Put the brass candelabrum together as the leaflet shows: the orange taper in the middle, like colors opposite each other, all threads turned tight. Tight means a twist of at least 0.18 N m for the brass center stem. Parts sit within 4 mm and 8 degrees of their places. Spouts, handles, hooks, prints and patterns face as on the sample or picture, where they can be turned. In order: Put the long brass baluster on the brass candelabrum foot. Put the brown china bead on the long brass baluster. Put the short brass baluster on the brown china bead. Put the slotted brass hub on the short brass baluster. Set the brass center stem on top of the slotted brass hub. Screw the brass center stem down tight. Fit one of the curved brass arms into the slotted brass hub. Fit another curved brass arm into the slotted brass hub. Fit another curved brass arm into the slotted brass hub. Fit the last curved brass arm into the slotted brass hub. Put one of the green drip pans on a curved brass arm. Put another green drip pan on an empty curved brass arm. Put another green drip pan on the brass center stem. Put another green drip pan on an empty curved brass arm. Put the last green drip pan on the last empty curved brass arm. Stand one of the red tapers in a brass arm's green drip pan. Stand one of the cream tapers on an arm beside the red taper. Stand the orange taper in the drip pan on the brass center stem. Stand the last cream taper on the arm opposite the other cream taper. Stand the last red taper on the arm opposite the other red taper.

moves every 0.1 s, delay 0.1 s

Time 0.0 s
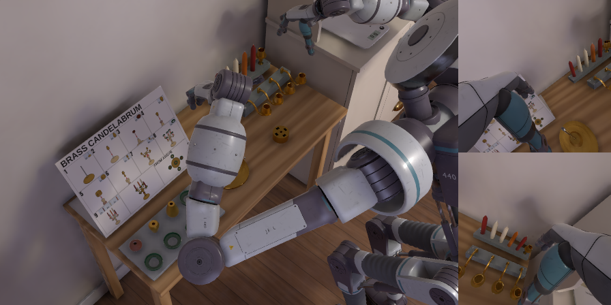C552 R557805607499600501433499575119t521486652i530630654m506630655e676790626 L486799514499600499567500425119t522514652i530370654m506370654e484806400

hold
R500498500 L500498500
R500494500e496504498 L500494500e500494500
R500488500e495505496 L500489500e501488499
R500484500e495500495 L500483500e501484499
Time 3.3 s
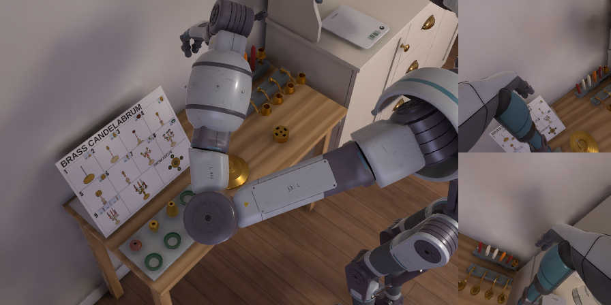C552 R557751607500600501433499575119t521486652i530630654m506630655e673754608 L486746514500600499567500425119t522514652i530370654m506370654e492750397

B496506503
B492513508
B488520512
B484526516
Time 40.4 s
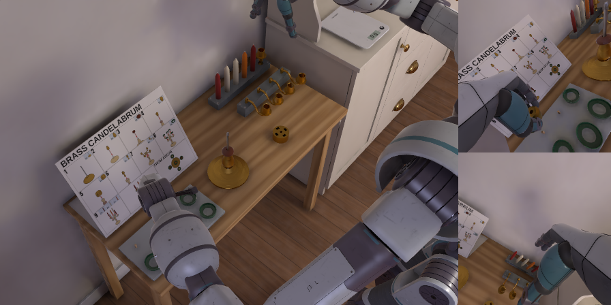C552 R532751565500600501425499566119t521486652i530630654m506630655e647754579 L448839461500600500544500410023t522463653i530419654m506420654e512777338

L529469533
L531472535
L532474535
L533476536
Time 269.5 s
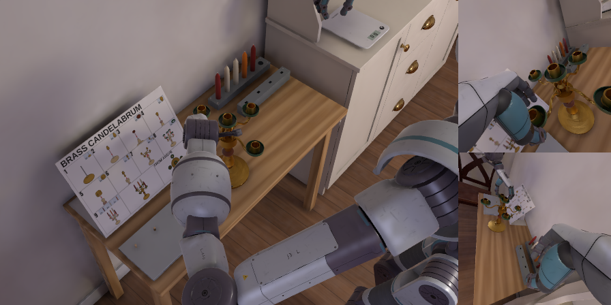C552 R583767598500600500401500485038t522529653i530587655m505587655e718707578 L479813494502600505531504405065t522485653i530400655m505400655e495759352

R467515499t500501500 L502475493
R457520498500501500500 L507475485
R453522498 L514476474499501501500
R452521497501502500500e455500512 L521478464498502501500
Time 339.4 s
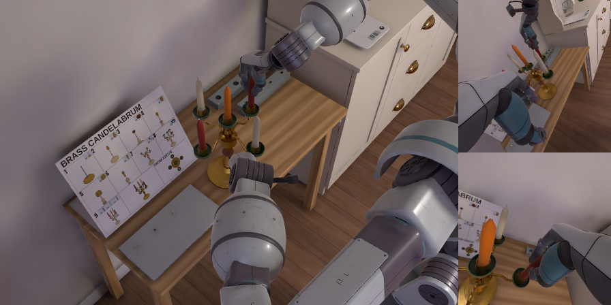C552 R516790535493600498445498583007t522543652i531573654m505569654e626710581 L510789440499600500524500403065t522485653i530400655m505400655e515709303

Rt502509497i499493497m500498499
R501501500t501503499i500498499m500499500
Rt500499500i500501500m500501500
hold
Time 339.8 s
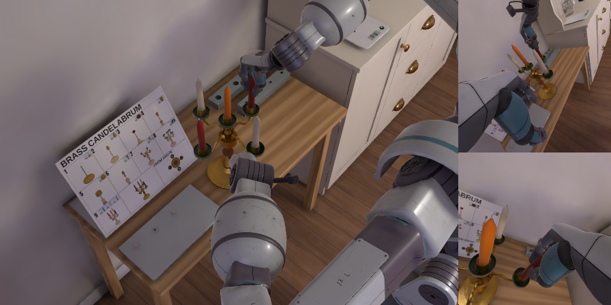C552 R517790535493600498445498583008t522543652i531573654m505569654e626710581 L510789440499600500524500403065t522485653i530400655m505400655e515709303

Rt500499500m500501500
Rt500499500i500501500m500502500
Rt500497500i500503500m500504500
Rt500492500i500507500m500510500
Rt500492500i499509500m501512500
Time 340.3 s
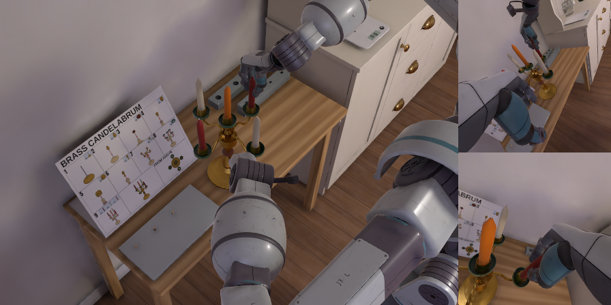C552 R517790535493600498445498583013t522541653i531576654m505572654e626710581 L510789440499600500524500403065t522485653i530400655m505400655e515709303

Rt500495500i499506500m500509500
Ri499502500m500504500
hold
Rt500500501m500500501
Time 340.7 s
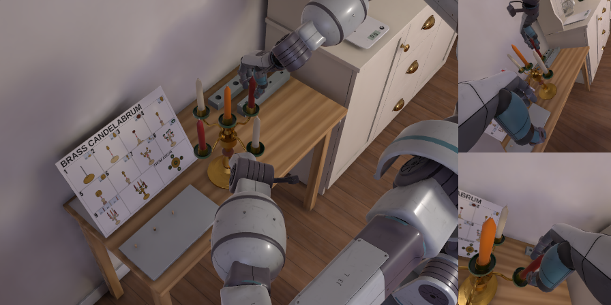C552 R517790535493600498445498583030t521533653i530583654m505583654e626710581 L510789440499600500524500403065t522485653i530400655m505400655e515709303

hold
hold
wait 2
R500490500t500496500i500503501m500503500
R501478500t500493500i500506501m500506500
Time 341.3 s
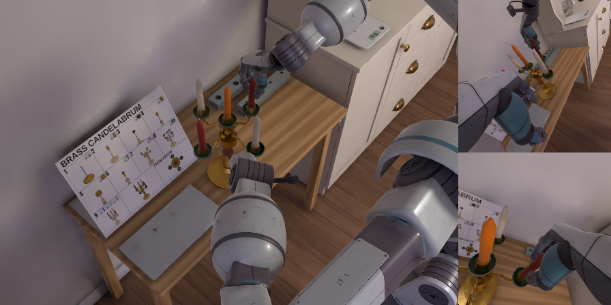C552 R517790535493600498445498583030t521534654i530583654m505583655e626710581 L510789440499600500524500403065t522485653i530400655m505400655e515709303

R502463501t500490500i500509500m500509500e507478501
R505455502500499500500t500489500i500511500m500511500e510473502
R510454508500496500500t500489500i500511500m500511500e521474505
R517464515500493499500t500489500i500511500m500511500e533481509
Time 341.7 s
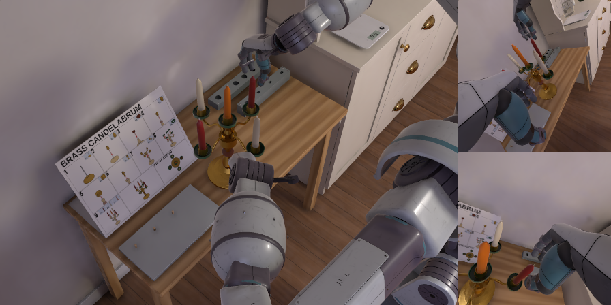C552 R518773536492600498444497583052t521522654i530594655m505594655e629702581 L510789439499600500524500403065t522485653i530400655m505400655e515709303

R525470525500488499500e550486512
R533480532500484499500e564493513
R538489536500481499500e572500511
R539493537500480499500e573504507
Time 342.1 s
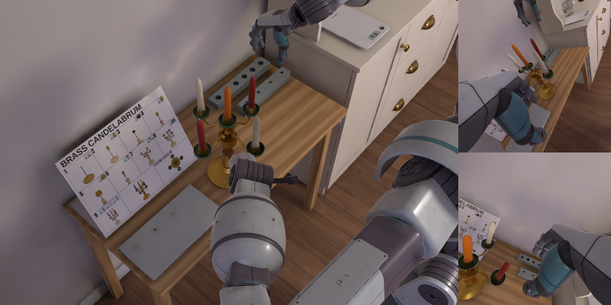C552 R528762545494600498431498572069t521514654i530603655m505603655e650696586 L510790439500600500523500403065t522485653i530400655m505400655e515709303

R538498537500480499500e571507503
R537502537500479499500e567509499
R537503538500478499500e563509495
R537505538500478499500e556509492
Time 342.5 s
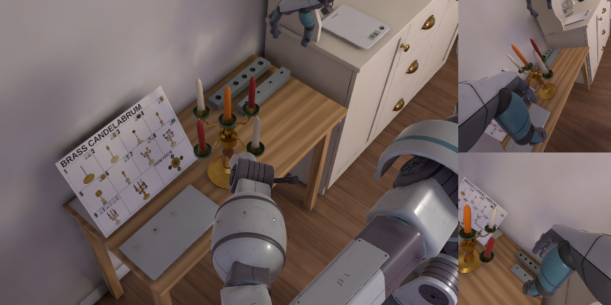C552 R548761563497600498410498544070t521513654i530603655m505603655e680698587 L510789440500600500524500403065t522485653i530400655m505400655e515709303

R538507538500479499500
R538508537500480499500
R537508537501480500500
R536507537501480500500
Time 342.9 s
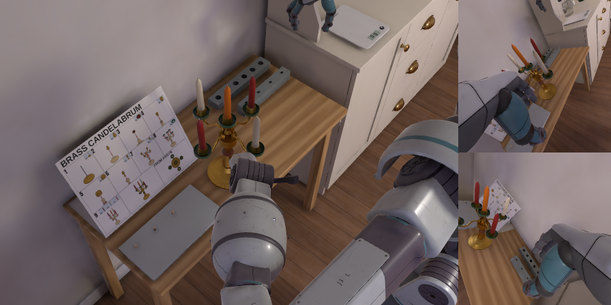C552 R564764579499600498401499513070t521513654i530603655m505603655e703703583 L510790440499600500524500403065t522485653i530400655m505400655e515709303

R536507537501482499500
R535506535501484499500e521504492
R528504527500490499500e515501494
R518501518500495499500
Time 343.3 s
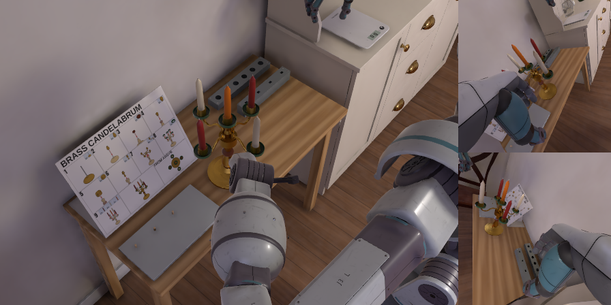C552 R580767595499600500401499488070t521513654i530603655m505603655e715707579 L510789440499600500523500403065t522485653i530400655m505400655e515709303

R509502508
hold
hold
hold
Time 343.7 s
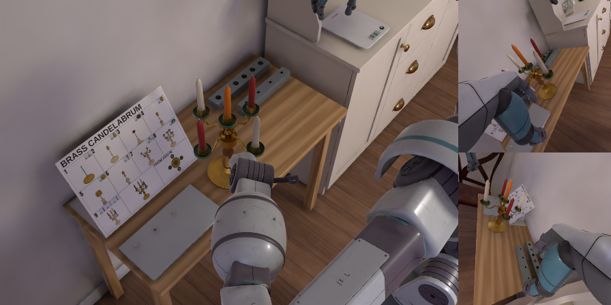C552 R584767598500600499401500485070t521513654i530603655m505603655e718707578 L510789440499600500524500403065t522485653i530400655m505400655e515709303

R500500501
hold
R500500500
hold
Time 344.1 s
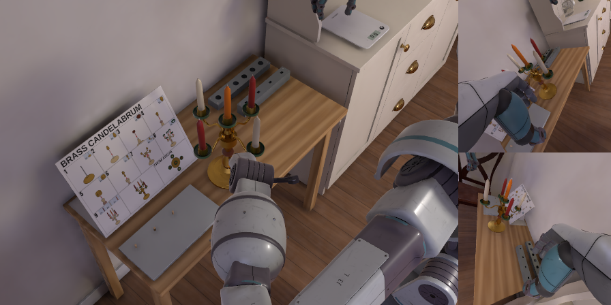C552 R584767598500600500401500485070t521513654i530603655m505603655e718707578 L510789440499600500524500403065t522485653i530400655m505400655e515709303

hold
hold
hold
hold
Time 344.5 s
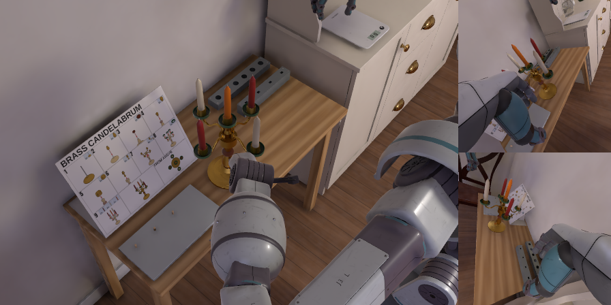C552 R584767598500600500401500485070t521513654i530603655m505603655e718707578 L510789440499600500524500403065t522485653i530400655m505400655e515709303

hold
hold
hold
hold
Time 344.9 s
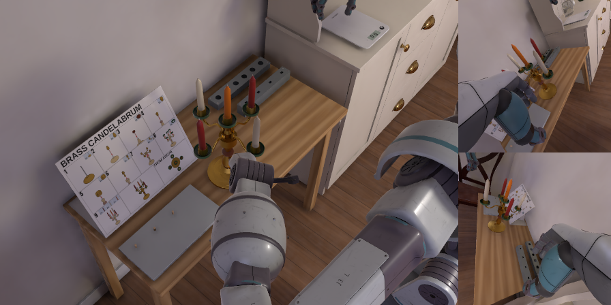C552 R584767598500600500401500485070t521513654i530603655m505603655e718707578 L510789440499600500524500403065t522485653i530400655m505400655e515709303

done
